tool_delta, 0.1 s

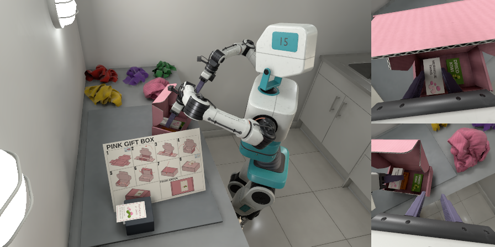R 109 867 1359, -40 92 -3, 34 17 93, 50. L -33 950 1183, -34 93 12, 34 0 94, 54. Base. Camera 1932, 4 63 78, 100 -6 0

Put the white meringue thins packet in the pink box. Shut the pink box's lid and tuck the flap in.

R500500500500500500500 L487500538500501500498 B500500500
